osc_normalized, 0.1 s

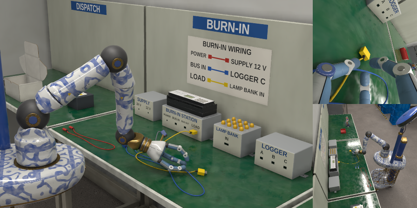R 602 -30 841, 84 -37 -40, -17 -88 45, 20, tips 0 -18 146, 16 9 146, -16 9 146. Base. Camera 77 -1483 1572, 26 92 -30, 96 -28 0

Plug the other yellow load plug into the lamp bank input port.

[0.060, -0.035, -0.018, 0.021, 0.049, 0.010, 0.72, 0.000, 0.000, 0.000, 0.000, 0.000, 0.000, 0.000, 0.000, 0.000, 0.000, 0.000, 0.000]
